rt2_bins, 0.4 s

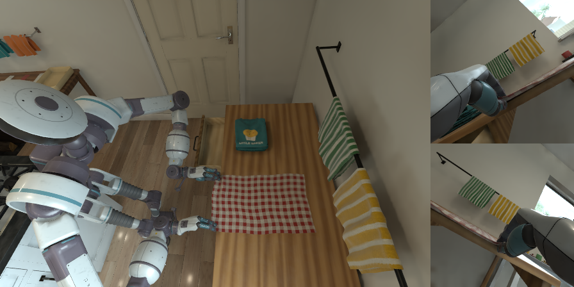R 591 -143 793, 82 2 -57, 57 -1 82, 0, tips 21 49 154, 29 66 156, 6 64 154. L 591 125 793, 83 1 -55, -55 0 -83, 0, tips 22 -51 152, 29 -69 155, 6 -67 153. Base. Camera 759 -404 1886, -15 57 -81, 99 9 -12

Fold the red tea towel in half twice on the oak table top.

0 128 128 130 128 130 128 255 128 128 128 128 128 128 128 128 128 128 128 130 128 130 128 255 128 128 128 128 128 128 128 128 128 128 128 128
